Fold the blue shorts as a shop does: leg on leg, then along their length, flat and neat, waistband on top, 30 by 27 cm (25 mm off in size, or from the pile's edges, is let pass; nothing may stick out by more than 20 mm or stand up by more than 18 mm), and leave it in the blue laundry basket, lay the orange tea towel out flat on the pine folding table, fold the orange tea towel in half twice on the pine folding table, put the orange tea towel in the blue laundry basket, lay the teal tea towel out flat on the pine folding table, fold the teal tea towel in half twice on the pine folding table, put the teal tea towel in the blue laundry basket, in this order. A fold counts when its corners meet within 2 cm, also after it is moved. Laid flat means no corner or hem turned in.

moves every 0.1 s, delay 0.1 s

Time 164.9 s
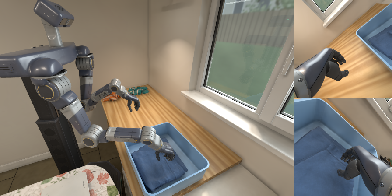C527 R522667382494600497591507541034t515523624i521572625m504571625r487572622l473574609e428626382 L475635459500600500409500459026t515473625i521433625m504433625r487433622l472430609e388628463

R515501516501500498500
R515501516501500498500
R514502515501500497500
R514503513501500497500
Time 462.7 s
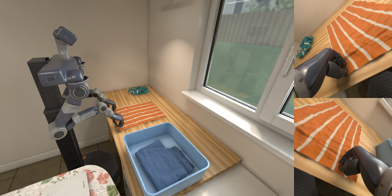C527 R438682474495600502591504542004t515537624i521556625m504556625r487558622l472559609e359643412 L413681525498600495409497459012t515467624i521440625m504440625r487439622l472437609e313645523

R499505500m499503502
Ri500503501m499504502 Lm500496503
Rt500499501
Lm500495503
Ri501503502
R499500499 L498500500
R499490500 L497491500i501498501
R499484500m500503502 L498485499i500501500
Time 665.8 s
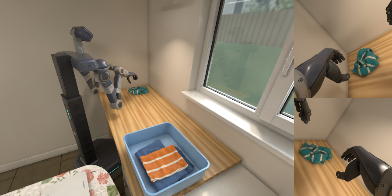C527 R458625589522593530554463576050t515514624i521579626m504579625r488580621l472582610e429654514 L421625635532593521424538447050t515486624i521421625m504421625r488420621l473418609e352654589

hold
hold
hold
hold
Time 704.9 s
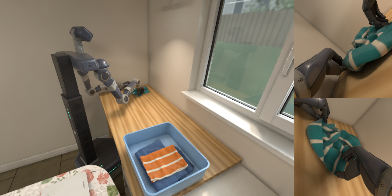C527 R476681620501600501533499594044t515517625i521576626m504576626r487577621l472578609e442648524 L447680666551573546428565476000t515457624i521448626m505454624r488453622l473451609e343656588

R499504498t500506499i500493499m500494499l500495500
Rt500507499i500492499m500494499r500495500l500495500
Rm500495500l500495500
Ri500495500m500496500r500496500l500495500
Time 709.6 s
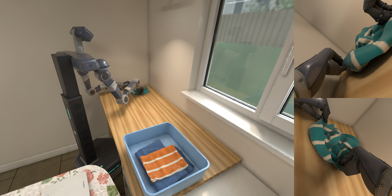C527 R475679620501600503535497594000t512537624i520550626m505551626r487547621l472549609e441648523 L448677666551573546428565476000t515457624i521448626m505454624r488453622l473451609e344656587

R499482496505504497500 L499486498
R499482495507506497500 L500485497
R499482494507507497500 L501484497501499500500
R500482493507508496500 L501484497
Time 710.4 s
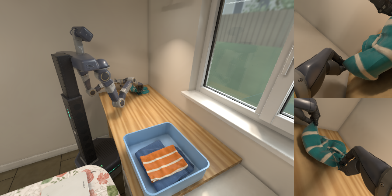C527 R476664615513597521551476583000t512537624i520550626m505552626r487547621l472549609e432653516 L448664664551571548430567474000t515457624i521448626m505454624r488453622l473451609e346656584

R500488491505505497500 L500487497500499500500
R499491492504504498500 L500490498
R500495495 L500494498
R499498498
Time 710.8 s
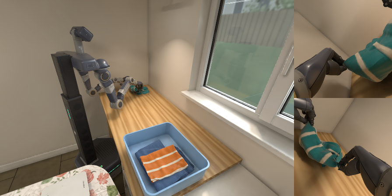C527 R476660612518595525555469578000t512537624i520550626m505552626r487547621l472549609e429655513 L449660663550572548431567473000t515457624i521448626m505454624r488453622l473451609e347656583

hold
hold
hold
hold
R504488499502501498500 L500487497501498499500
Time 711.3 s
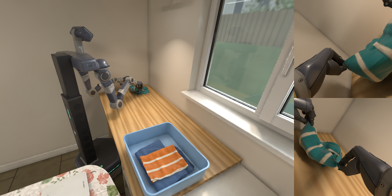C527 R476660612517595525555469578000t512537624i520550626m505552626r487547621l472549609e429654513 L449660663550572548431567474000t515457624i521448626m505454624r488453622l473451609e347656583

R509477498504501497500 L501476495502497498500
R511472497504501497500 L501471494502496498500
R510472497504500497500 L500471494501496498500
R510472497504500497500 L500472495501496497500
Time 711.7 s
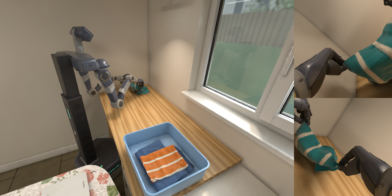C527 R480649612522593531554462575000t512537624i520550626m505552626r487547621l472549609e432653515 L449649661550569553434569471000t515457624i521448626m505454624r488453622l473451609e349656581

R510473497504501497500 L500472495501495497500
R510472498505501497500 L500472495501495498500
R510472497505500497500 L500472494501496498500
R510472497504500497500 L500472494502496498500
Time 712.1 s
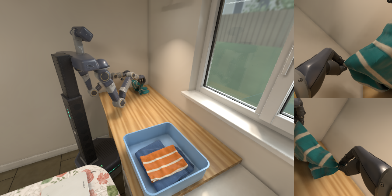C527 R485637611527589536553455572000t512537624i520550626m505552626r487547621l472549609e436652517 L449636660549566557439572468000t515457624i521448626m505454624r488453622l473451609e353655580

R510473497504501497500 L500472494502496498500
R510472498504501497500 L500473495501496497500
R510472498504500497500 L501472495501496497500
R510472497504500497500 L501472494501496498500
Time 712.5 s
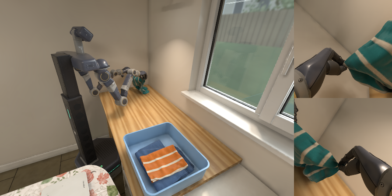C527 R490625610531586541551448569000t512537624i520550626m505552626r487547621l472549609e441649520 L450624658547563561444575466000t515457624i521448626m505454624r488453622l473451609e357654580

R510473497504501497500 L500472494502496498500
R509473498505501497500e515491504 L500473495502496498500
R509472498505500497500e515491504 L500472495501496498500
R510472497504500497500 L500472495501496498500
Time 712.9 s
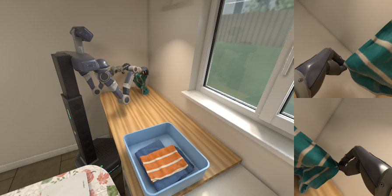C527 R495612610535581547549442565000t512537624i520550626m505552626r487547621l472549609e447646522 L450612656545561565448577464000t515457624i521448626m505454624r488453622l473451609e364651579

R509475497504501497500 L500474495501496498500
R505484498 L499484496
hold
L499499500501500499500
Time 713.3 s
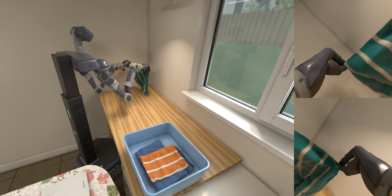C527 R498605609537579549548438562000t512537624i520550626m505552626r487547621l472549609e450643524 L450605654544560567451578463000t515457624i521448626m505454624r488453622l473451609e368649579

hold
hold
hold
hold
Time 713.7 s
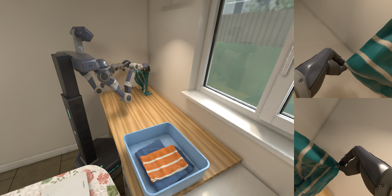C527 R498606609537579549548438562000t512537624i520550626m505552626r487547621l472549609e450643523 L450605654544559568451579463000t515457624i521448626m505454624r488453622l473451609e368650579

hold
L498500500
hold
hold
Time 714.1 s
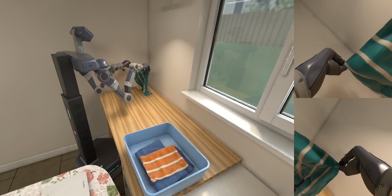C527 R498606609537579549548438562000t512537624i520550626m505552626r487547621l472549609e450643523 L450605655544559568451579463000t515457624i521448626m505454624r488453622l473451609e368650579

hold
hold
R499486498502500499500 L498486499500499499500
R499473497504501497500 L497473499501498498500e518491500
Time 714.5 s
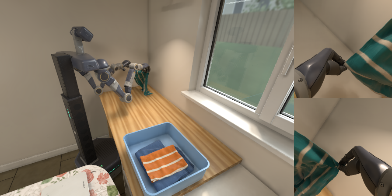C527 R498603609538578550548437562000t512537624i520550626m505552626r487547621l472549609e451643524 L450603655544559568452579463000t515457624i521448626m505454624r488453622l473451609e369649579

R498468497504502496500 L497468498502497498500
R498469497504502496500 L497469498502497498500
R498469497505502496500 L497468498502497498500
R498469497505501496500 L497468499502497498500
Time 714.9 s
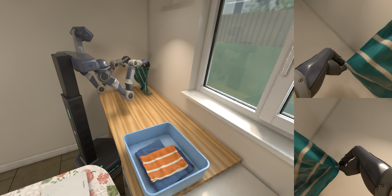C527 R498590608544572554545431556000t512537624i520550626m505552626r487547621l472549609e455638528 L449589654543555571456582463000t515457624i521448626m505454624r488453622l473451609e378644580

R499469497504501496500 L497469499502497498500
R499469497504502496500 L497469499502497498500
R498469497505502497500 L497469499502497497500
R498468497505502496500 L497469499502497497500
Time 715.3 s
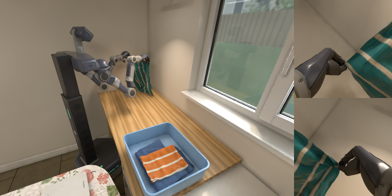C527 R498578607549567557543425551000t512537624i520550626m505552626r487547621l472549609e458634531 L449577654541552575459584464000t515457624i521448626m505454624r488453622l473451609e384639581

R498468497505502496500 L497469499502497498500
R498469497505502496500 L496469499503497498500
R499470497504501496500e510484506 L496469499503498498500
R499470497504501496500e510483506 L497469499502497498500
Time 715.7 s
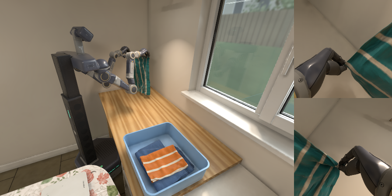C527 R498564606554560560540420544000t512537624i520550626m505552626r487547621l472549609e462628536 L448563654540548578464586465000t515457624i521448626m505454624r488453622l473451609e391632582

R499469496505502496500e508483507 L497469499502497497500
R498471497504502497500 L497471499502498497500
R498482498503501498500 L497482500
L497494500
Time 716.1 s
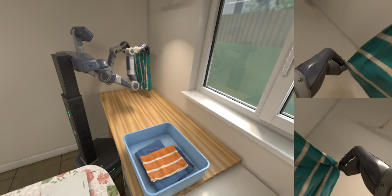C527 R498551605558553562537415538000t512537624i520551626m505552626r487547621l472549609e466619539 L447550654538545581468588466000t515457624i521448626m505454624r488453622l473451609e398622584

L498499500
hold
hold
hold
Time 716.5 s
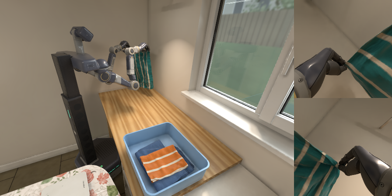C527 R498551605558553562536415538000t512537624i520551626m505552626r487547621l472549609e466619539 L447550654538545581468588466000t515457624i521448626m505454624r488453622l473451609e398622584

hold
hold
hold
hold
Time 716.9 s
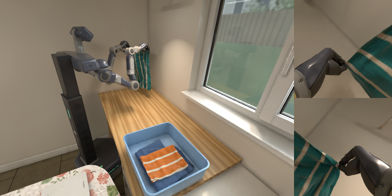C527 R498551605558553562536415538000t512537624i520551626m505552626r487547621l472549609e466620539 L447550654538545581468588466000t515457624i521448626m505454624r488453622l473451609e398622584

hold
hold
hold
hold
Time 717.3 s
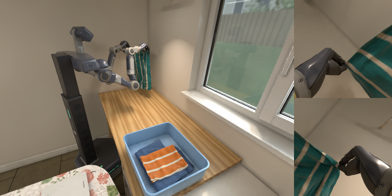C527 R498551605558553562536415538000t512537624i520551626m505552626r487547621l472549609e466620539 L447550654538545581468588466000t515457624i521448626m505454624r488453622l473451609e398622584

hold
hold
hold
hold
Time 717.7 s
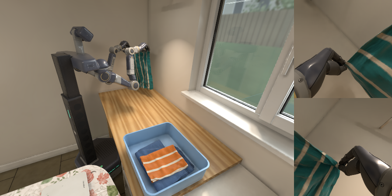C527 R498551605558553562536415538000t512537624i520551626m505552626r487547621l472549609e466620539 L447550654538545581468588466000t515457624i521448626m505454624r488453622l473451609e398622584

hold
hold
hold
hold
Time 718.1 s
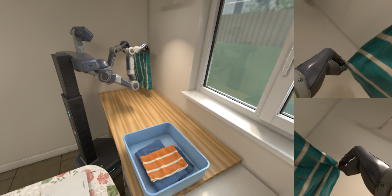C527 R498551605558553562536415538000t512537624i520551626m505552626r487547621l472549609e466620539 L447550654538545581468588466000t515457624i521448626m505454624r488453622l473451609e398622584

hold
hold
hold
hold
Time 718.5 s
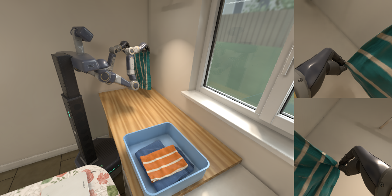C527 R498551605558553562536415538000t512537624i520551626m505552626r487547621l472549609e466620539 L447550654538545581468588466000t515457624i521448626m505454624r488453622l473451609e398622584

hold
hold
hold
B497496494
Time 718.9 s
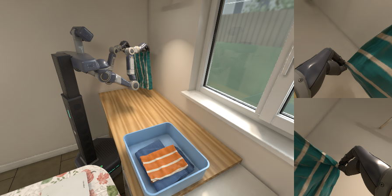C527 R498551605558553562536415538000t512537624i520551626m505552626r487547621l472549609e466620539 L447550654538545581468588466000t515457624i521448626m505454624r488453622l473451609e398622584

B490486482
B480475467
B472466454
L502496488501499500500 B467460445
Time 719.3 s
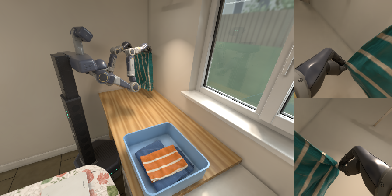C527 R506551582564553556540415535000t512537624i520551626m505552626r487547621l472549609e468620517 L460551634546545576465588469000t515457624i521448626m505454624r488453622l473451609e405622567

B464455440
B462454438
B463457440
B467462445
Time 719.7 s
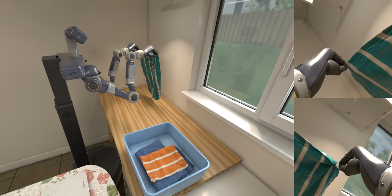C527 R517551525573553544546415526000t512537624i520550626m505552626r487547621l472549609e467619471 L482550585559545567460588476000t515457624i521448626m505454624r488453622l473451609e415622532

B473468455
B481476467
B490487482
hold
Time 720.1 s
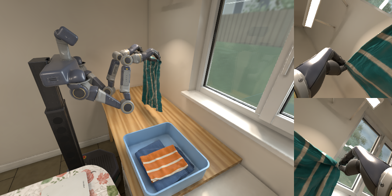C527 R518551493577552536548415521000t512537624i520550626m505552626r487547621l472549609e463619446 L489550557565545561458589480000t515457624i521448626m505454624r488453622l473451609e417622513

hold
hold
hold
hold
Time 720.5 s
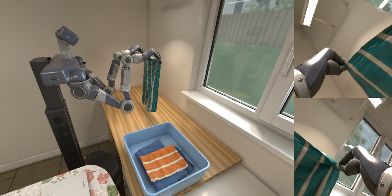C527 R518551497577553536548415522000t512537624i520550626m505552626r487547621l472549609e463620447 L489551561565545561458588480000t515457624i521448626m505454624r488453622l473451609e417622513

hold
L498499500
hold
hold
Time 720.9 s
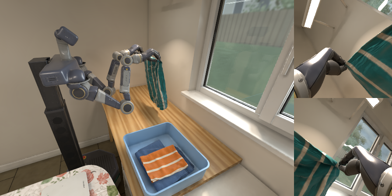C527 R518551495577553536548415522000t512537624i520550626m505552626r487547621l472549609e463620446 L489550559565545561458588480000t515457624i521448626m505454624r488453622l473451609e417622513

hold
L498499499
hold
hold
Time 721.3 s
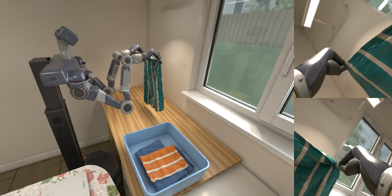C527 R518551495577553536548415522000t512537624i520550626m505552626r487547621l472549609e463620446 L489550559565545561458588480000t515457624i521448626m505454624r488453622l473451609e417622513

hold
hold
hold
hold
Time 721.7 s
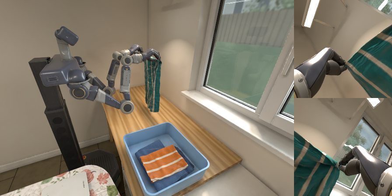C527 R518551496577553536548415522000t512537624i520550626m505552626r487547621l472549609e463620446 L489550559565545561458588480000t515457624i521448626m505454624r488453622l473451609e417622513

hold
hold
hold
hold
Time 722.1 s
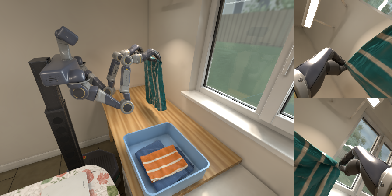C527 R518551496577553536548415522000t512537624i520550626m505552626r487547621l472549609e463620446 L489550559565545561458588480000t515457624i521448626m505454624r488453622l473451609e417622513

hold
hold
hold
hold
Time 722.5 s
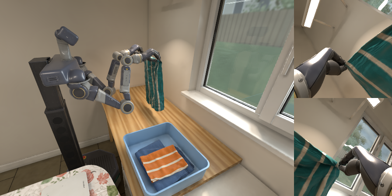C527 R518551496577553536548415522000t512537624i520550626m505552626r487547621l472549609e463620446 L489550559565545561458588480000t515457624i521448626m505454624r488453622l473451609e417622513

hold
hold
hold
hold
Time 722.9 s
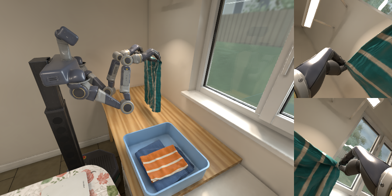C527 R518551496577553536548415522000t512537624i520550626m505552626r487547621l472549609e463620446 L489550559565545561458588480000t515457624i521448626m505454624r488453622l473451609e417622513

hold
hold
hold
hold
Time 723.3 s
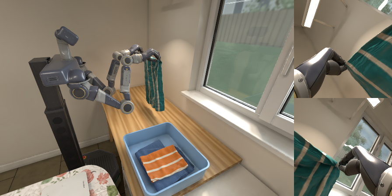C527 R518551496577553536548415522000t512537624i520550626m505552626r487547621l472549609e463620446 L489550559565545561458588480000t515457624i521448626m505454624r488453622l473451609e417622513

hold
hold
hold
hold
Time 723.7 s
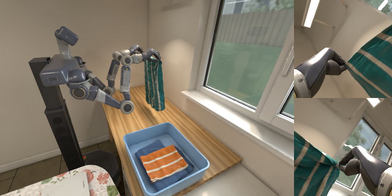C527 R518551496577553536548415522000t512537624i520550626m505552626r487547621l472549609e463620446 L489550559565545561458588480000t515457624i521448626m505454624r488453622l473451609e417622513

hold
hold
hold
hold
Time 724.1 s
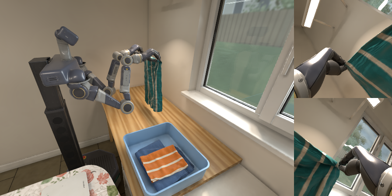C527 R518551496577553536548415522000t512537624i520550626m505552626r487547621l472549609e463620446 L489550559565545561458588480000t515457624i521448626m505454624r488453622l473451609e417622513

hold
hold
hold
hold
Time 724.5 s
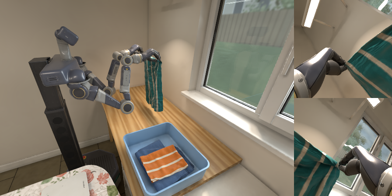C527 R518551496577553536548415522000t512537624i520550626m505552626r487547621l472549609e463620446 L489550559565545561458588480000t515457624i521448626m505454624r488453622l473451609e417622513

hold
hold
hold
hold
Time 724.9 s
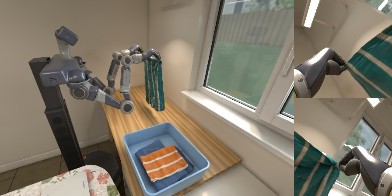C527 R518551496577553536548415522000t512537624i520550626m505552626r487547621l472549609e463620446 L489550559565545561458588480000t515457624i521448626m505454624r488453622l473451609e417622513

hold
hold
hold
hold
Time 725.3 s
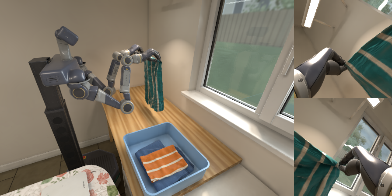C527 R518551496577553536548415522000t512537624i520550626m505552626r487547621l472549609e463620446 L489550559565545561458588480000t515457624i521448626m505454624r488453622l473451609e417622513

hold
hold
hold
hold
